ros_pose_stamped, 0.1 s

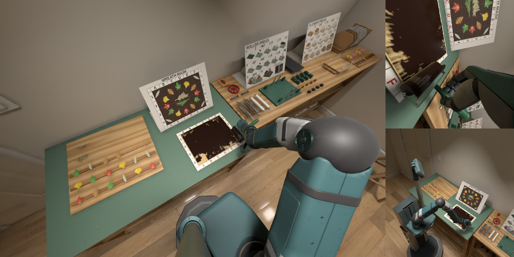R 466 410 84, 65 -2 -76, 3 100 0, 10, tips 16 33 124, 24 58 125, 8 58 125. Base. Head 58 60. Camera -24 230 788, 26 42 -87, 85 -53 0
pose: {position: {x: 0.4655, y: 0.4096, z: 0.0838}, orientation: {x: 0.016, y: 0.937, z: -0.005, w: 0.348}}
gripper: {position: 0.0102}
thumb: {thumb_x: 0.0163, thumb_y: 0.0329, thumb_z: 0.1242}
index: {index_x: 0.0242, index_y: 0.0580, index_z: 0.1252}
middle: {middle_x: 0.0075, middle_y: 0.0584, middle_z: 0.1251}
base: {forward: 0.0000, left: 0.0000, turn_left: 0.000}
head: {pan: 1.012, tilt: 1.047}

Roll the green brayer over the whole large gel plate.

pose: {position: {x: 0.4559, y: 0.4092, z: 0.0903}, orientation: {x: 0.017, y: 0.940, z: -0.003, w: 0.340}}
gripper: {position: 0.0000}
thumb: {thumb_x: 0.0182, thumb_y: 0.0554, thumb_z: 0.1155}
index: {index_x: 0.0217, index_y: 0.0462, index_z: 0.1205}
middle: {middle_x: 0.0055, middle_y: 0.0474, middle_z: 0.1203}
head: {pan: 1.010, tilt: 1.047}
